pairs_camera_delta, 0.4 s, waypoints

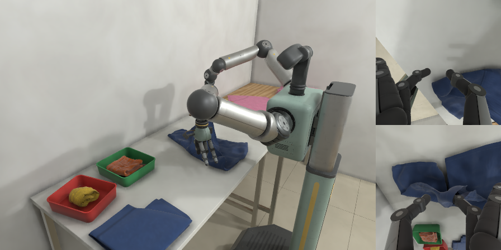R 105 -69 1563, -11 93 36, 80 29 -53, 31, tips 0 -25 145, 23 103 129, 0 23 146, -23 103 129. L 63 138 1233, 0 91 41, -42 -38 83, 31, tips 0 25 145, 23 -101 130, 0 -24 146, -23 -103 129. Base. Camera 764, 0 -91 -41

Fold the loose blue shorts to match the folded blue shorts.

R: position x=+13 y=-5 z=+8 rotation rx=+0.7 ry=-0.1 rz=-1.1 grip=+1 thumb thumb_x=+0 thumb_y=+0 thumb_z=+0 index index_x=+0 index_y=-1 index_z=+1 middle middle_x=+0 middle_y=+1 middle_z=+0 ring ring_x=+0 ring_y=+0 ring_z=+0 | L: position x=+0 y=-3 z=-2 rotation rx=+0.0 ry=+0.0 rz=-0.1 grip=-1 thumb thumb_x=+0 thumb_y=+0 thumb_z=+0 index index_x=+0 index_y=-2 index_z=-1 middle middle_x=+0 middle_y=+0 middle_z=+0 ring ring_x=+0 ring_y=+0 ring_z=+0 | base forward=+0 left=+0 turn_left=+0.0
